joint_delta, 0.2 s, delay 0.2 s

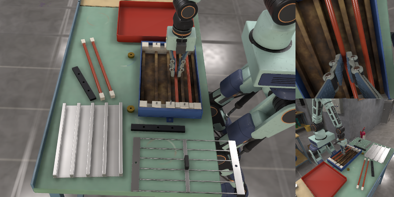R joints -5 22 4 136 -4 22 102, 354 52 45, 0 0 -100, -100 0 0, 10. Torso joints 329. Base. Camera 476 982 941, -2 -66 -75, -100 -2 4

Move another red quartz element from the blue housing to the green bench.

R509435507488514577484490 B500500500
